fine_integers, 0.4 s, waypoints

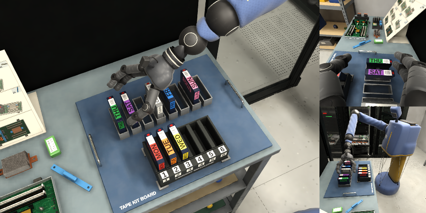R 803 477 173, 18 81 -56, 98 -22 0, 118, tips 0 -71 177, 15 69 179, -15 69 179. Base. Camera 322 666 900, 46 -30 -84, -60 -80 -4
80338,47719,17330,-18369,-14662,-9756,11771,0,-7115,17670,1517,6908,17866,-1517,6904,17852,0,0,0

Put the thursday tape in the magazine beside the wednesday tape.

83967,49306,15575,-18362,-14554,-9964,11836,0,-7137,17666,1517,6946,17861,-1517,6942,17847,0,-11,-1
